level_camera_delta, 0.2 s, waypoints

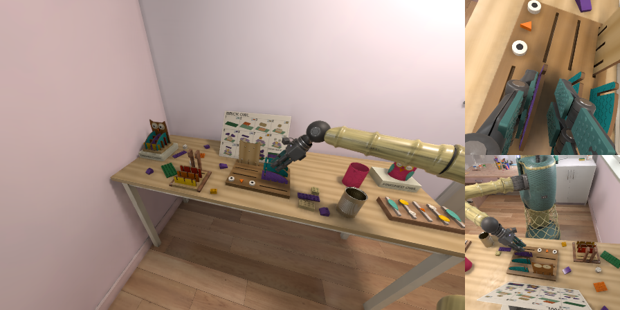R 216 445 609, -55 82 17, 29 0 96, 24. Base. Head -8 33. Camera 571, 0 54 84, 100 0 0

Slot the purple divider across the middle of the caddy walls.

R497513499500501500500 B500500500
